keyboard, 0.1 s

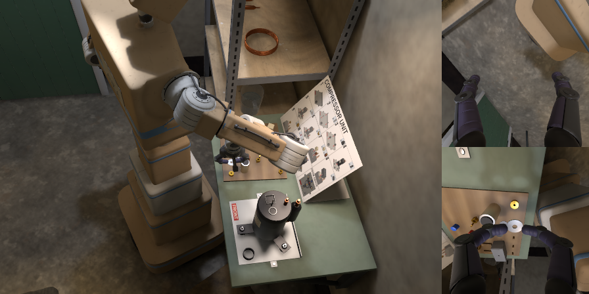R 89 1288 769, 2 99 15, -100 3 -8, 22, tips 0 -20 130, 0 18 131. L -327 1539 1211, 3 100 9, -26 9 -96, 126, tips 0 74 146, 0 -73 147. Base. Camera 2181, 3 84 55, 100 -4 0

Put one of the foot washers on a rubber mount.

R> d1 f2 s22 e6 x15
